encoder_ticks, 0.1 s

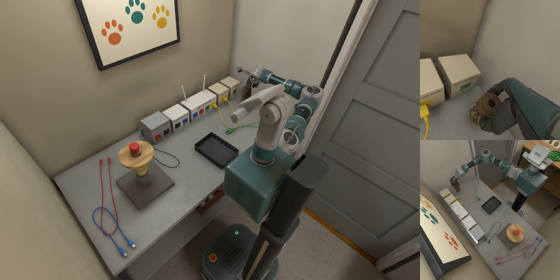R joints 112 81 -115 83 -117 63 -107, 545 -584 102, 15 10 -98, 49 -87 -1, 55, tips 14 13 125, 23 88 129, 6 79 126, -10 43 56, -22 41 51. Torso joints 612. Base. Camera -170 475 961, 48 -49 -73, -70 -71 2
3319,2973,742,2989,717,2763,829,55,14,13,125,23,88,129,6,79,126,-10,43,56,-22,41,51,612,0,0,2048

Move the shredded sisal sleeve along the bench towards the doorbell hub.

3312,2973,741,2989,713,2754,834,40,14,28,123,23,92,127,6,66,123,-10,43,56,-21,41,51,612,0,0,2048
